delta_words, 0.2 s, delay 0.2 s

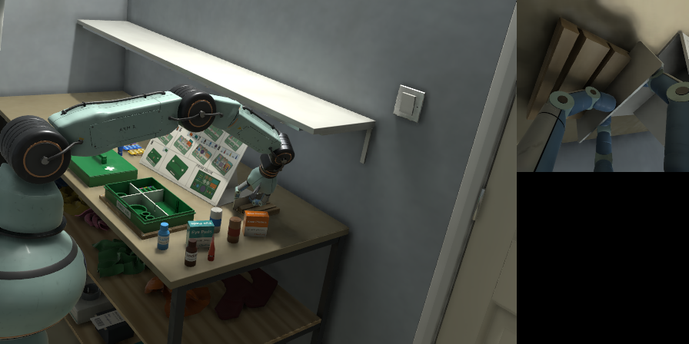R 80 747 1586, -22 89 39, -63 -44 65, 38, tips 0 6 131, 36 22 148, -28 18 149. Base. Camera 779, 5 38 93, 99 -14 0

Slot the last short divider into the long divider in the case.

R right 1 up 24 away 1 tipaway 0 close 5t500496501i499498500m501496499 B500500500
